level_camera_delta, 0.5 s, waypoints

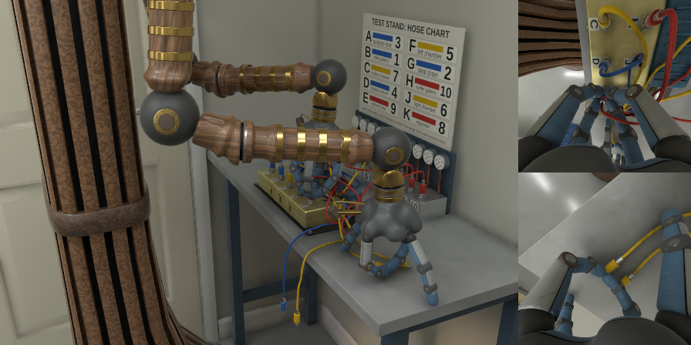R 255 632 975, 6 100 4, 82 -7 57, 0, tips 0 -9 162, 127 0 172, -1 8 161, -116 0 176. L 118 550 1225, -13 99 -5, 38 10 92, 8, tips 0 13 178, 15 0 179, 0 -15 179, -13 0 179. Camera 1485, -1 38 93, 100 3 0

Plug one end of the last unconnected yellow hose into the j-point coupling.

R498482503500500500500t500512490i491500505m501482484r501500501 L501499500500500500492t500496494i488500489m500511490r510500490
